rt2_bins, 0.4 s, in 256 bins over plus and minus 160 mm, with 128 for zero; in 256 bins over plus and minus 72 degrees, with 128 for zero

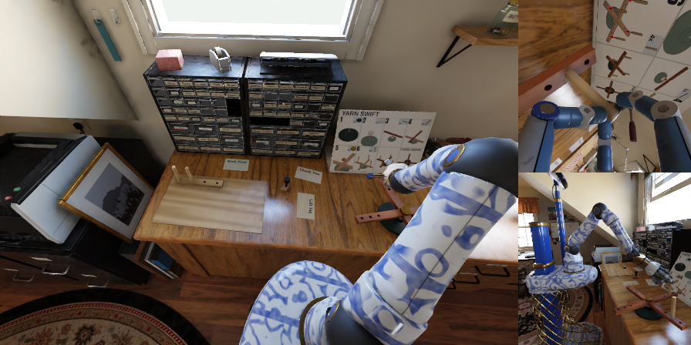R 663 -231 145, 75 -29 -60, 55 -23 80, 21, tips 0 -5 131, 22 12 147, -22 12 146. Base. Camera 14 171 785, 61 16 -78, 26 -97 0

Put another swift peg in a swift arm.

0 105 142 161 128 129 129 218 128 128 128 128 128 128 128 128 128 128 128 128
